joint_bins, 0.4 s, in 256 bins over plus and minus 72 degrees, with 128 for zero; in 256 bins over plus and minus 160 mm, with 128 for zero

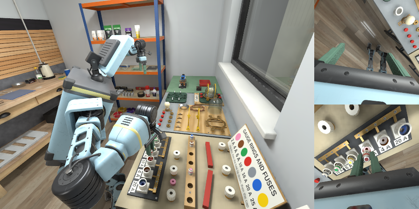R joints 111 99 -69 141 -79 98 -85, 289 -400 958, 0 -1 -100, -79 -61 1, 19. L joints 160 47 -102 93 -61 106 -133, 478 282 1157, 0 0 -100, 0 -100 0, 110. Torso joints 376. Base. Camera 164 -874 1461, 30 83 -47, 93 -37 -6

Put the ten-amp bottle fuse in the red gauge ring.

125 129 125 130 123 123 129 1 128 128 128 128 128 128 128 255 128 128 128 128
